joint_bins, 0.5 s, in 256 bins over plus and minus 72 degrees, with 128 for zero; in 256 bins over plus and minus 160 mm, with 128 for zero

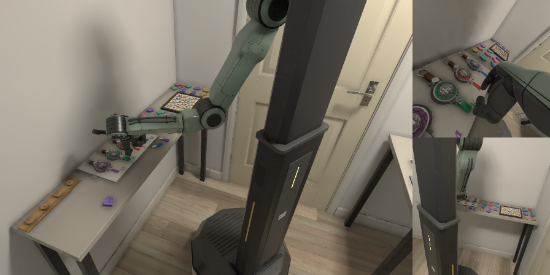R joints -71 20 75 -39 -110 111, 368 411 42, 9 0 -100, 66 -75 6, 9, tips 22 36 128, 23 76 131, 8 53 89, -13 48 80. Torso joints 772. Base. Camera -522 680 787, 64 -48 -60, -58 -81 3

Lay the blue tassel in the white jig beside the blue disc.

134 93 171 124 157 82 19 128 128 128 128 128 128 128 128 128 128 128 128 128 128 128 128
